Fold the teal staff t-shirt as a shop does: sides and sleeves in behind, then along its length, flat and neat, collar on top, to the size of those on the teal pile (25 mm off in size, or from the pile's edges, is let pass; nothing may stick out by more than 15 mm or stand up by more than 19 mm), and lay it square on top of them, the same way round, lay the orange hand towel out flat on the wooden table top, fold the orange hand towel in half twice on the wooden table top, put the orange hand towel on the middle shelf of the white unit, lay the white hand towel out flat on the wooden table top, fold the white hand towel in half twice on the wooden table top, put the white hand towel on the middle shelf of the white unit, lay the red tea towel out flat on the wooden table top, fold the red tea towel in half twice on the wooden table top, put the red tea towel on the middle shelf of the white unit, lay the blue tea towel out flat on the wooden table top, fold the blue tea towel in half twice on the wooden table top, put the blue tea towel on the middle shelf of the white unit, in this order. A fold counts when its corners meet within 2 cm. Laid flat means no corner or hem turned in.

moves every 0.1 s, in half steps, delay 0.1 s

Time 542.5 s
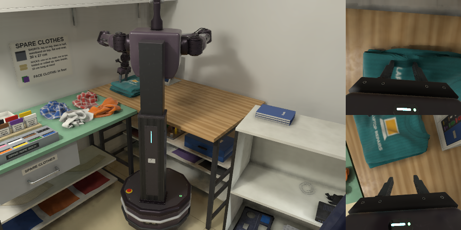C525 R477670790477595521577505564055e562591754 L403701831482597516565500576050e390599759

L490500506
L493500507
L497494503
L499490499
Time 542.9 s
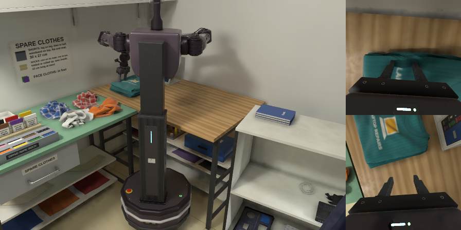C525 R477670790477595521577505564055e562591754 L401701832482597516565500576050e390599759

L499480499
L500472497
L501466499
L501464499501500501503
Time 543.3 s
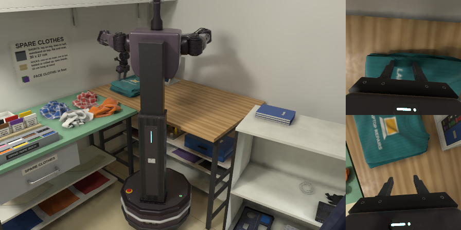C525 R477670790477595521577505564055e562591754 L401697833482597516565500576050e389597759

L505458503503500503500
L512456508504500504505
L519452515504500504500
L523450523504500504500
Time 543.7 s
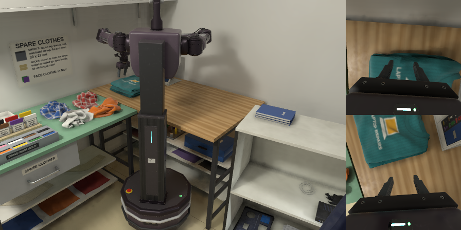C525 R477670790477595521577505564055e562591754 L402688834479596518565500576055e389593759

L521456521504500504500e532480517
L516466515
L508480506501500501500
hold
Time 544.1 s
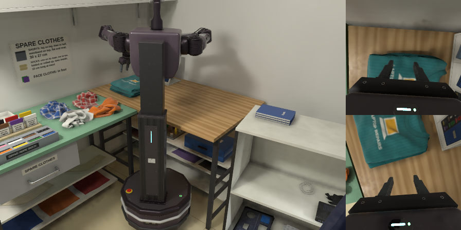C525 R477670790477595521577505564055e562590754 L406680839477595520565500576055e393589761

hold
hold
R511494498499496499500 L513488488501496499500
R524488497500492497500 L524476476500492494500
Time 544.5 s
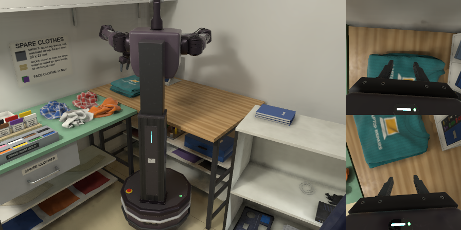C525 R477670790477595520576505564055e563590754 L406680839477595520565500576055e392589761

R539482492500488497500 L536464462499488490500
R549478492500486494497 L547458453498486489500
R553476490500484494500 L551458452499484487500e492478494
R553478490500484494500 L551460452499484487497e496462493
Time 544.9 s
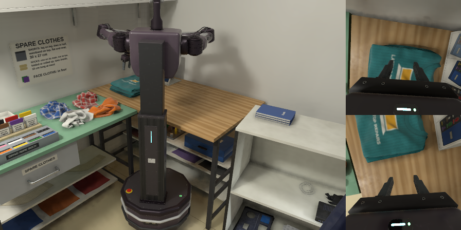C525 R485666789478596518570502571055e570587751 L415672831483597518558495582055e388585758

R556482491500484494500e537480481 L550462451498484486500e498458491
R557482489500482494500 L548464452498484486500e502460493
R557480486500482494500 L548466452499484487500e501462492
R559482485499484493500 L550470451499484487500e498474491
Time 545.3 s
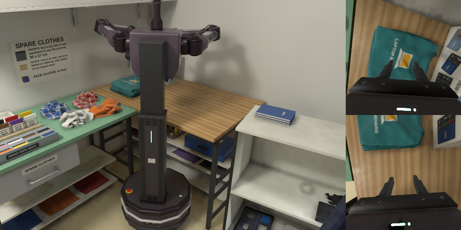C525 R498662787480597516560499580052e579583745 L425664821490598516546490588052e386575755

R559484485500484494500e533470474 L550472451498484486500e499482493
R560486484500484494497e534468469 L550474453497484487500e499480493
R560484484499484493500e533478471 L550478453498484489500e502484496
R562486482496486493500e530486471 L550482453498484489500e501492499
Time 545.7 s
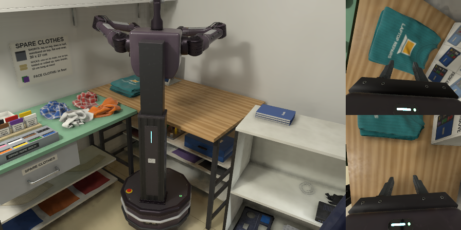C525 R511658784483597514549497587052e587577738 L436659811498599514534487593052e384571752

R563486481496488493500e524474470 L550484453493482493497e517482504
R565488480495490491500e522470470 L550484453493480498497e529474512
R568488480494490490500e519474473 L550486453492482499500e533476513
R569488476494490490500e516470470 L548486452492482499500e535472512
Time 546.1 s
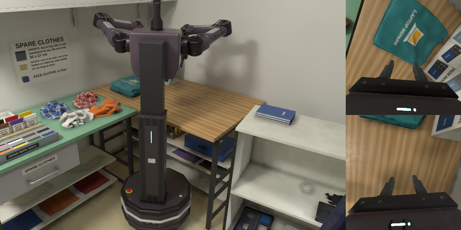C525 R527655780488599508540497592049e593572731 L448655799500600510518490598052e388566753

R569488476494490490500e516470467 L547488453492480499500e535478512
R571488474494490490500e513470467 L547488453493480498500e533486513
R571490472494492490500e516478467 L547492453492482499500e536480511
R568490471495492488500e517490468 L547492456492482499500e539480511
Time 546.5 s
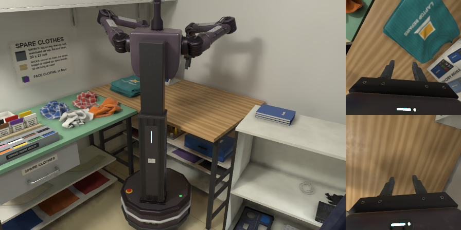C525 R540653775494600504534499594049e598565723 L458653791500600505505495600049e395561755

R559494477495492491500e514498477 L538496464494484500500e531492510
R542496484496494493500 L527498473496490498500
R520498490 L511500485
R503498495 L500500494
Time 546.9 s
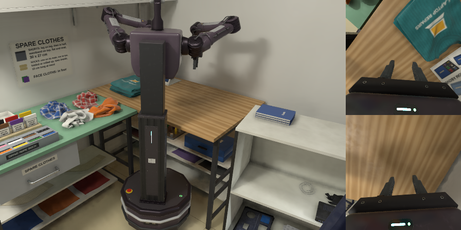C525 R552652771500600500529500596049e600565718 L465652784500600500495500600049e399560757

L497498497500500500500
hold
hold
L499500499
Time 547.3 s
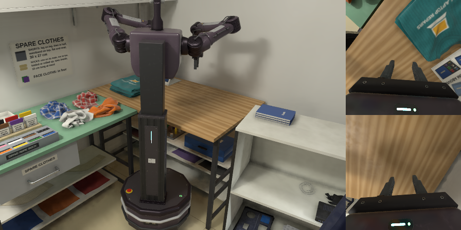C525 R552652771500600500529500596049e600565718 L465652784500600500495500600049e400560757

L497500500
R496498498 L494500500
L496500498
hold
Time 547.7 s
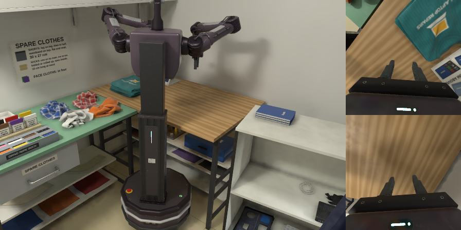C525 R552652771500600500529500596049e600565718 L465653784500600500495500600049e399560757

R499500499
hold
hold
B500501502
B499502505
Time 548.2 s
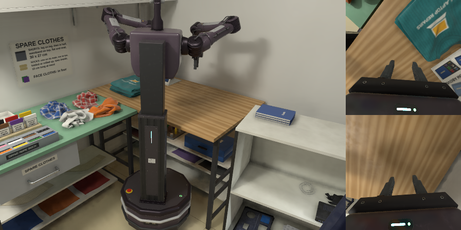C525 R552652771500600500529500596049e600565718 L465653784500600500495500600049e399560756

B498503508
B498504510
B498505512
B497505513
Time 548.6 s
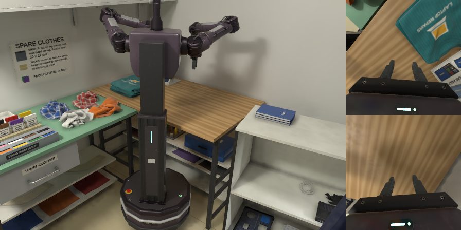C525 R547652772500600500526500597049e597565721 L459653783500600500492500600049e395560753

B497506514
B497507516
B497507517
B497506517
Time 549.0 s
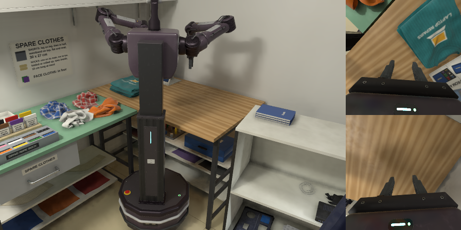C525 R540652774500600500522500598049e591565726 L452653781500600500488500599049e388560748

B497506516
B497506515
B497506514
B497506514
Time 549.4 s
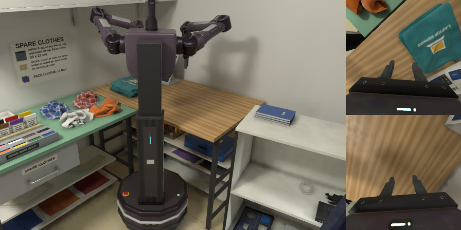C525 R531652776500600500517500599049e586565730 L443653778500600500482500598049e382560742

B498505512
B498504510
B498503507
B499502505
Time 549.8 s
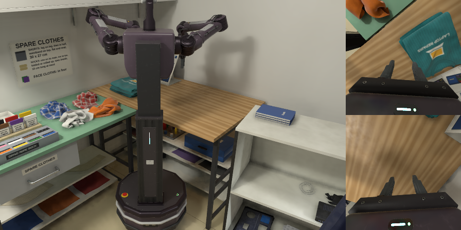C525 R526652777500600500514500599049e582565732 L438653776500600500479500598049e378560738

hold
hold
hold
hold
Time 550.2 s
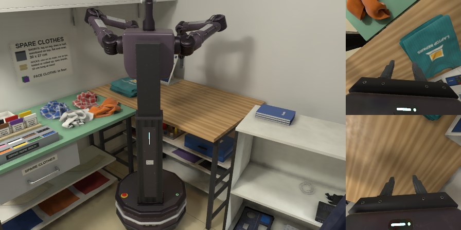C525 R525652777500600500513500599049e582565733 L437653776500600500479500598049e377560738

hold
hold
hold
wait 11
B494502504
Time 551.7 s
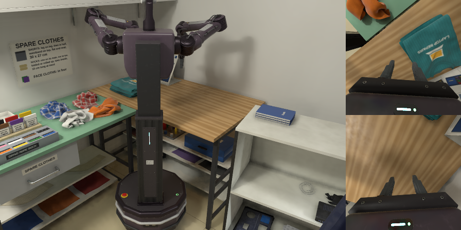C525 R525652777500600500513500599049e582565733 L437653776500600500479500598049e377560738

B481507514
B467513524
B458516530
B457516531
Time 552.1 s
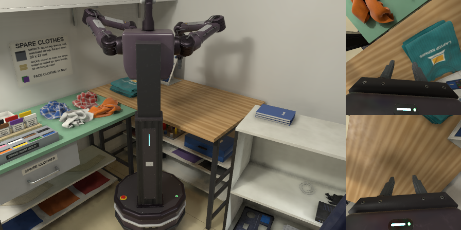C525 R517653770500600500508500600049e574565726 L429653765499600500474500597049e368560719

B464513526
B479508515
B494503507
B501502510
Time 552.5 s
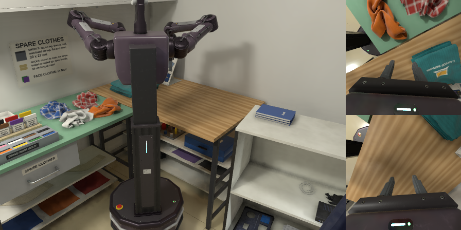C525 R504651756501600501502499600049e566565722 L417652745500600501468499595049e363561703

B501506521
B500510534
B498515546
B496518556
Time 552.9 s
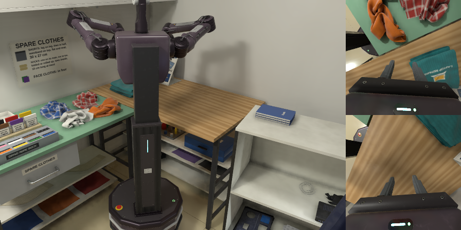C525 R490653762500600500492500600049e554565730 L405653742499600500458500591049e353560691

B496521563
B496522569
B496522573
B496523575
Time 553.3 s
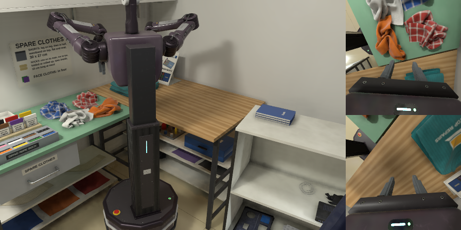C525 R460652761500600500474500597049e526565743 L380653726500600500443500582049e337560664

B496523575
B496523573
B496521569
B497520562
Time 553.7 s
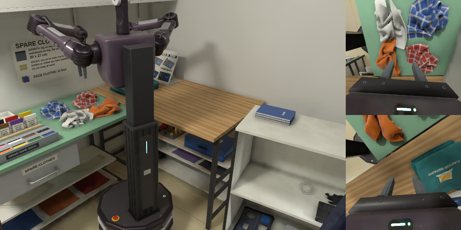C525 R421652751500600500451500587049e493565750 L351653697500600500424500565049e326560631

B497517554
B498514545
B499510535
B499507522
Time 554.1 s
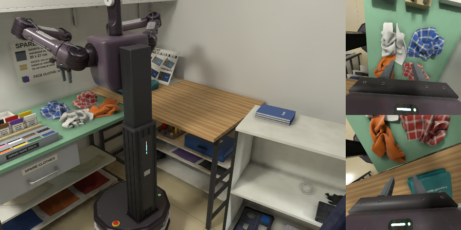C525 R400652741500600501439500579049e471565750 L339653678500600500416500554049e324560609

B499503510
hold
hold
hold
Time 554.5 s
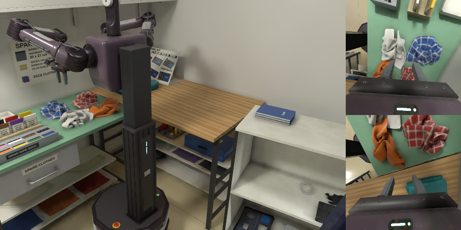C525 R397652740500600500437500578049e469565750 L338653675500600500415500552049e324560606

hold
hold
L508506501
L521514508500502500500
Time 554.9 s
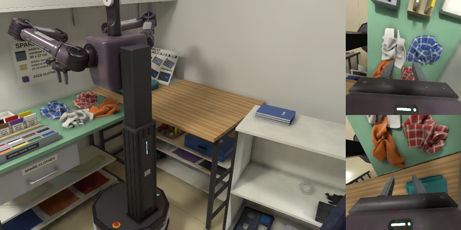C525 R398652740500600500437500578049e469565750 L338653676500600500415500552049e324561607

L532522517
L538526522500502500497
L541530522500504500500
L541530522500504500496
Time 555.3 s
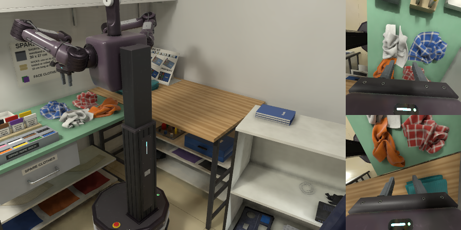C525 R398652740500600500437500578049e469565750 L346659681500600499416500554049e324563615

L540530524503504500500
L540530521503504500500
L540530521e514514546
L541530522500504500497
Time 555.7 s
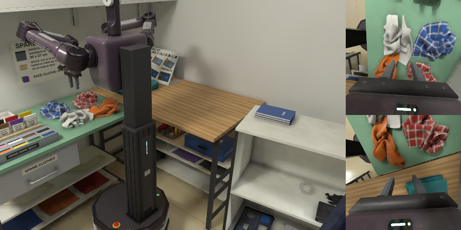C525 R398652740500600500437500578049e469565750 L355666686500600500417500556045e326567624

L541530522500504500500
L541530522501504499500
L541530522
L537530521500504500500
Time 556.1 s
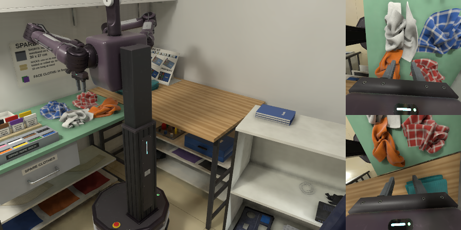C525 R398652740500600500437500578049e469565750 L364673692500600500419500558042e330571634

L532524515
L523516511500502500497
L512506505503500500497
hold
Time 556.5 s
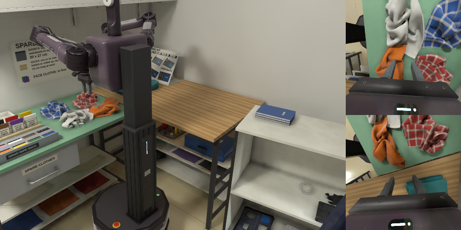C525 R398652740500600500437500578049e469565750 L369677695500600500420500560042e333574639

hold
hold
L500500497
hold
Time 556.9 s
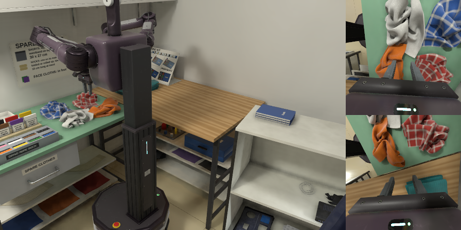C525 R398652740500600500437500578049e469565750 L369677695500600501420499560039e332574639

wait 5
L500498497
hold
hold
R499510496500498500500 L499492490
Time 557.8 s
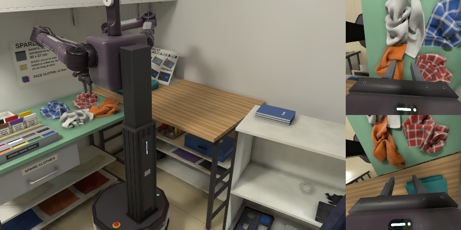C525 R398652740500600500437500578049e469565750 L369677695500600501420500560039e332574639

R497524497500496500497 L500488484500500500503
R496538498500496500500 L497482479
R493546498500494500500 L497478473500500500505e494480481
R492552497500492500500 L499476472
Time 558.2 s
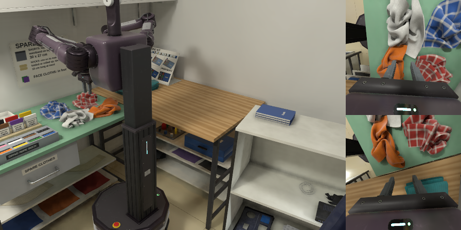C525 R397660740500600500435500576049e466568751 L369674691500600501420500560044e331571636

R492552497501492501493 L497476473
R495552497501494501500 L499478472
R495552497500494500500e474516504 L498478470500500500503
R493552498500492500500 L498476470
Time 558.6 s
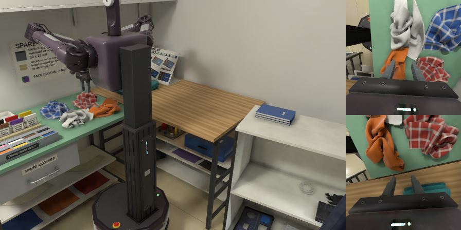C525 R395673740500600500431500572042e461573753 L368669685500600501420499560047e329568630

R492552497500492500496 L497476473
R493552498500494500500 L497476473
R493550498501494501500e481540506 L497478473499500499503
R495540497501494501500e486536505 L499482477
